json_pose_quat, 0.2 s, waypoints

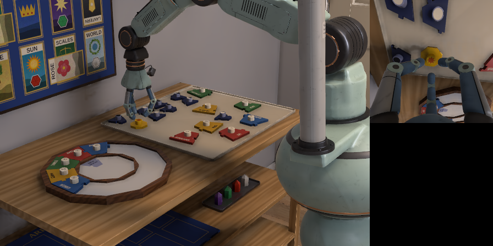R 646 -14 53, 0 1 -100, -93 37 0, 33, tips 0 -25 147, 21 12 146, -22 13 146. Base. Camera -551 1220 707, 58 -72 -37, -78 -63 -1
{"arm": {"position": [0.646, -0.014, 0.053], "rotation": [0.002, -0.559, 0.829, 0.002], "gripper": 0.033, "thumb": [0.000, -0.025, 0.147], "index": [0.021, 0.012, 0.146], "middle": [-0.022, 0.013, 0.146]}, "base": [0.000, 0.000, 0.000]}

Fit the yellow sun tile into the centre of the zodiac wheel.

{"arm": {"position": [0.647, -0.019, 0.047], "rotation": [0.002, -0.558, 0.830, 0.000], "gripper": 0.034, "thumb": [0.000, -0.025, 0.146], "middle": [-0.021, 0.012, 0.146]}}
